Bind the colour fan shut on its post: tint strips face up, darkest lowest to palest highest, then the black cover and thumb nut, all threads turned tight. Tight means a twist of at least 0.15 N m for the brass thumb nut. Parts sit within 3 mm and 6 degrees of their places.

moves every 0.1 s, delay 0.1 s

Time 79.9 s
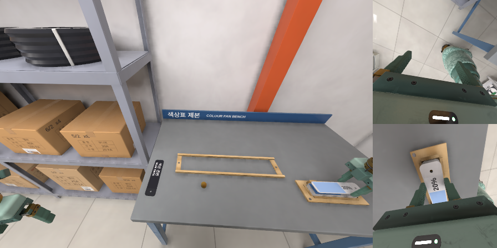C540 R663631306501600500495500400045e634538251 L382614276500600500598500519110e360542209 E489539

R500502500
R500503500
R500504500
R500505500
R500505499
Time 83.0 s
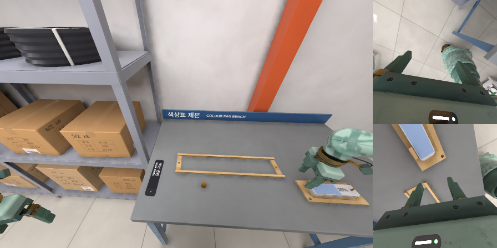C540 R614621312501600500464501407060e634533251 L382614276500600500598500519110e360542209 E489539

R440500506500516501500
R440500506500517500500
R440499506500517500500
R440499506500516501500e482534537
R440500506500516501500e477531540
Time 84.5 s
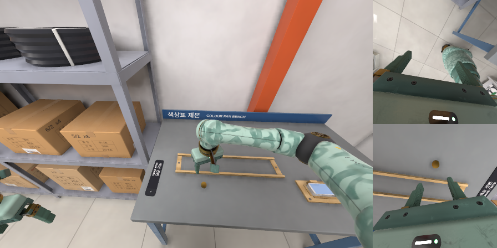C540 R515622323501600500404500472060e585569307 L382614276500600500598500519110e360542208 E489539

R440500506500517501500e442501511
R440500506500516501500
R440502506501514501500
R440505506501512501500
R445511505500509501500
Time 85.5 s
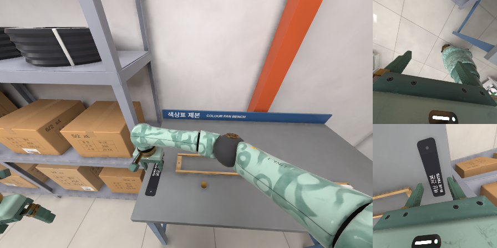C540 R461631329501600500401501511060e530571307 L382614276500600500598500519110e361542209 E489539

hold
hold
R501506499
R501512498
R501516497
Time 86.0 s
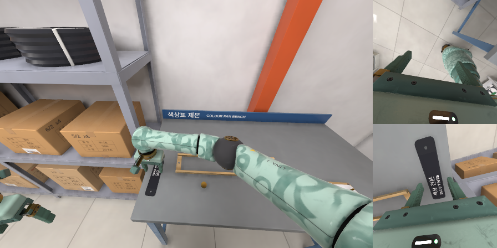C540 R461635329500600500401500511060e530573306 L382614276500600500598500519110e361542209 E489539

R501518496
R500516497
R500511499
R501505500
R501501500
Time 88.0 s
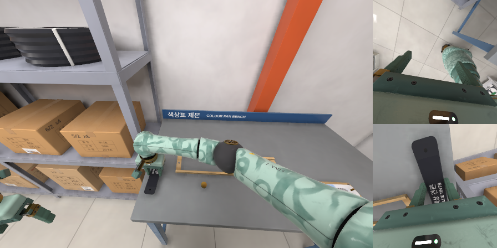C540 R462637328500600501401499511045e531574306 L382614276500600500598500519110e361542208 E489539

R545468496499494500500
R556479495499490500500
R562488494499487499500
R562495493499485499500e560502499
R562498492499483499500e560504492
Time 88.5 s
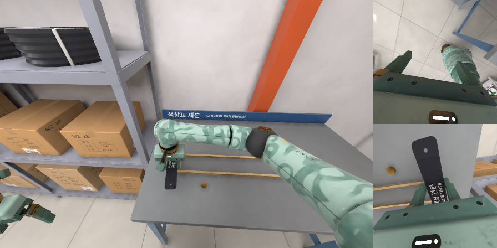C540 R486622325499600501400499496045e558569313 L382614276500600500598500519110e360542208 E489539

R564500493499482499500e560502487
R564500493499483499500e559500482
R563500493500483499500
R563500494500482499500
R563501494499482499500
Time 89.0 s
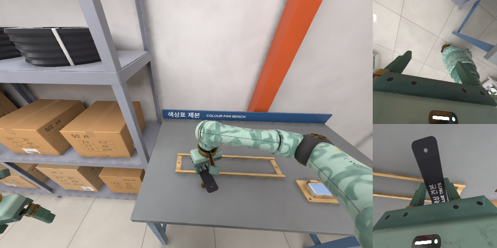C540 R520621321499600501406500465045e591570304 L382614275500600500598500519110e360542208 E489539

R563500493499483499500
R564500493500483499500
R562500493500483500500
R562500493500483500500
R562500494500483499500
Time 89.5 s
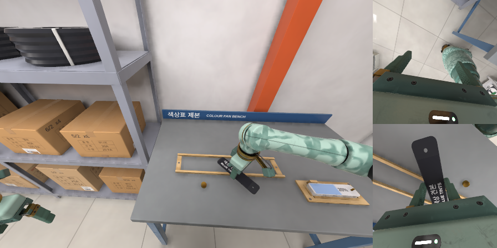C540 R554621317499600500423500436045e619562283 L382614275500600500598500519110e360542208 E489539

R562500494500483499500
R562500494500483499500
R563500494500482500500
R562499494499482500500
R562499493500482499500
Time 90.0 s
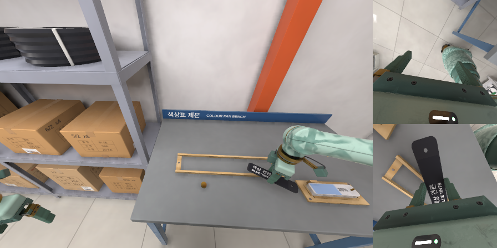C540 R588622314500600500447500415045e632544261 L382614275500600500598500519110e360542208 E489539

R561500493500483499500
R562500493500483500500
R562500494500482500500
R561501494500484499500
R561502494500487499500e501500492
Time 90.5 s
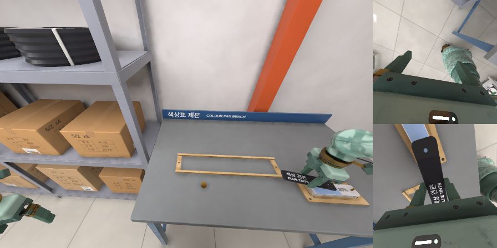C540 R623622310499600500477500403045e634531248 L382614276500600500598500519110e360542208 E489539

R558506494500490500500
R552512494500493500500
R539517496500496499500
R520519499
R506516499
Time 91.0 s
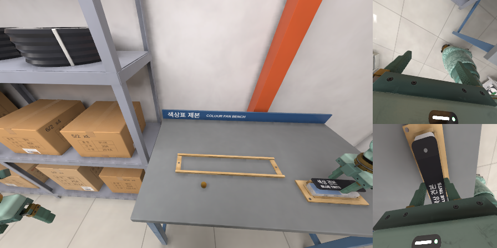C540 R652627307499600500493500400045e634533248 L382614276500600500598500519110e360542209 E489539

hold
R499501500
hold
hold
hold
R499500500
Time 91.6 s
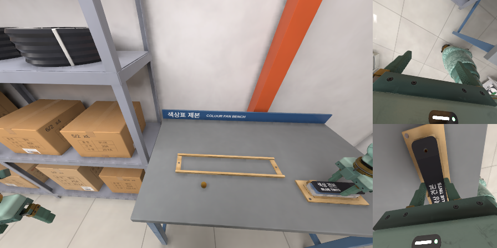C540 R654631306500600500494500400045e634535250 L382614276500600500598500519110e360542208 E489539

R499501500500499500500
R499503500500498500500
R500504500
R500504499
R500504499
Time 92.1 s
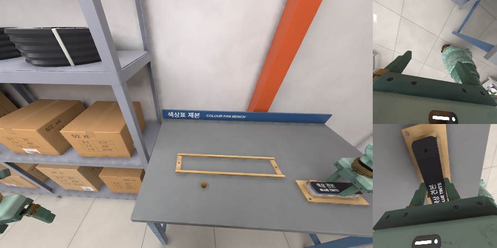C540 R653632307500600500495500400045e634536250 L382614276500600500598500519110e360542208 E489539

R500505500
R500505500
R500505500
R500503500
R500502500500501500500
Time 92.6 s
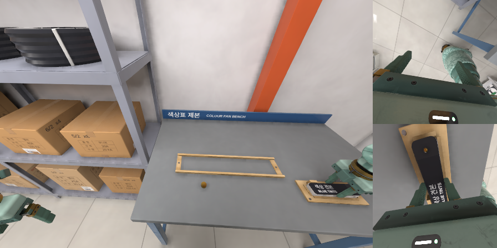C540 R653635306500600500495500400045e634537251 L382614276500600500598500519110e360542208 E489539

hold
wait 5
R501500499
hold
hold
R500500500
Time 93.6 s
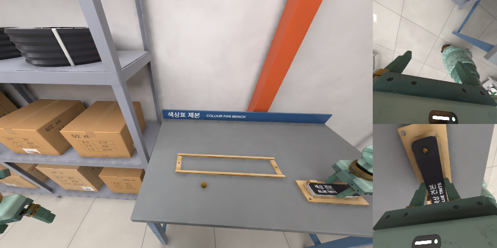C540 R653635306500600500494500400045e634537252 L382614276500600500598500519110e360542209 E489539

R500500500500500500511
hold
hold
hold
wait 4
R499494500
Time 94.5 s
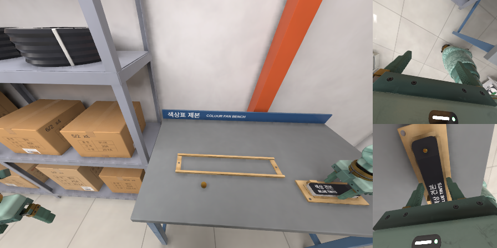C540 R653635306500600500494500400056e634538252 L382614276500600500598500519110e360542208 E489539

R499485500
R491477500
R476473501
R460476503
R449483503
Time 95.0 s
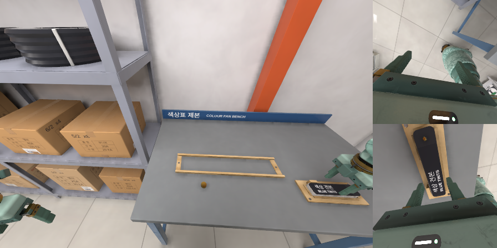C540 R646625307500600500494500400056e634533248 L382614276500600500598500519110e360542209 E489539

R442491503
R441496504
R440498504
R440500504
R439500504
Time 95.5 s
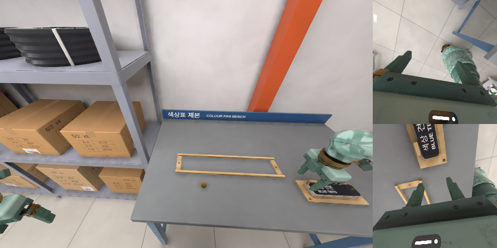C540 R615621309501600500494500400056e634531249 L382614276500600500598500519110e360542209 E489539

R440500504
R441500504
R441500504
R441500504
R440500504e483535537
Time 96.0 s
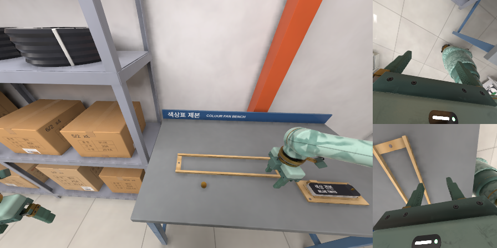C540 R582622312500600500495500400056e632545262 L382614276500600500598500519110e360542209 E489539

R440500504e476534541
R441499504501500500500
R440500503
R441500503
R442502503
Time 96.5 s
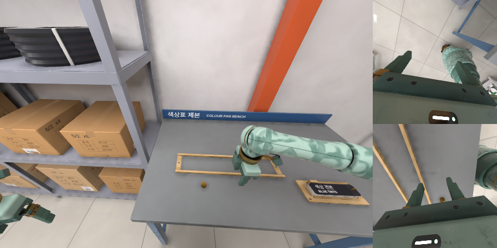C540 R549622314500600500495500400056e617564284 L382614275500600500598500519110e360542208 E489539

R440504504
R445510503
R453517502
R468520502
R484521500
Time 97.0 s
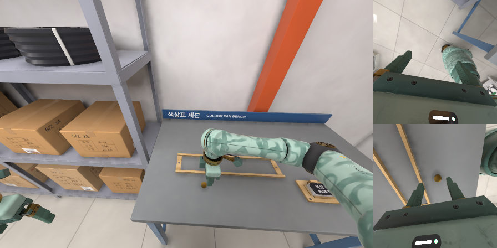C540 R520627317501600500495500400056e593574301 L382614275500600500598500519110e361542208 E489539

R496516500
hold
R501501500
hold
hold
R501505497500501500488
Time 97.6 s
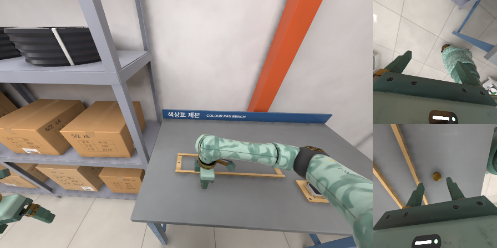C540 R518633317500600500494500400056e588578301 L382614275500600500598500519110e360542208 E489539

R502511495500503500500
R502516495500504500500
R501518497500504500500
R500516498
R500511499
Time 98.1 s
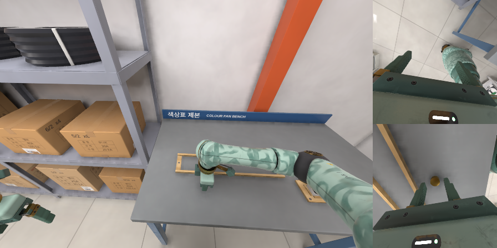C540 R518639315500600500489500401044e589582299 L382614275500600500598500519110e360542208 E489539

hold
hold
hold
R500500500
R500500500500500500472
hold
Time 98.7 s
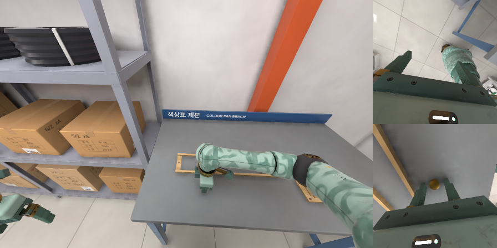C540 R518642315500600500489500401044e588583298 L382614275500600500598500519110e360542208 E489539

hold
hold
R500498500
R500489500
R502479499e504492503
